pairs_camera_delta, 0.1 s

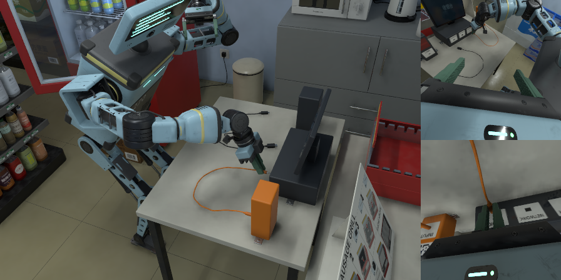R 175 101 1307, 46 78 42, 40 -61 69, 10. L -37 -421 1507, 9 94 -34, -100 9 -1, 110. Base. Camera 979, -6 -77 -64

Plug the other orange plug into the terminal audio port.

R: position x=+6 y=+1 z=-2 rotation rx=+0.0 ry=+0.0 rz=-0.1 grip=-9 | L: position x=+0 y=+0 z=+0 | base forward=+0 left=+0 turn_left=+0.0
